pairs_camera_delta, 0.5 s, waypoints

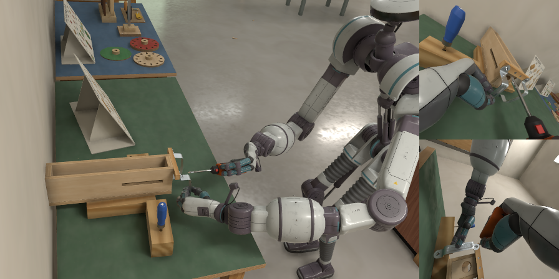R 49 107 1408, -93 25 -28, 32 11 -94, 36, tips 26 30 154, 31 87 155, 6 85 154. L -75 188 1406, -28 -30 91, 95 -19 23, 2, tips 21 -41 153, 29 -62 154, 5 -64 153. Base. Camera 1888, 13 -79 -60

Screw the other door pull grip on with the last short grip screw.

R: position x=+11 y=-2 z=+3 grip=-15 thumb thumb_x=-2 thumb_y=+28 thumb_z=-8 index index_x=-1 index_y=-20 index_z=-5 middle middle_x=+0 middle_y=-7 middle_z=-2 | L: position x=+0 y=-1 z=+0 rotation rx=-0.5 ry=-0.2 rz=+0.2 grip=-2 thumb thumb_x=+5 thumb_y=-23 thumb_z=-8 index index_x=+0 index_y=+14 index_z=-6 middle middle_x=+1 middle_y=+7 middle_z=-3 | base forward=+0 left=+0 turn_left=+0.0
